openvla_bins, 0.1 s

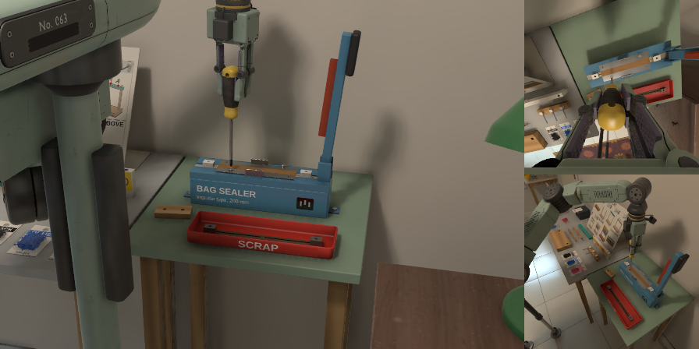R -56 -167 1315, -3 91 41, 88 21 -42, 30. Base. Camera 642, 3 -91 -41

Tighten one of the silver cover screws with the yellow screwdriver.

127 128 128 129 88 110 2 128 128 128
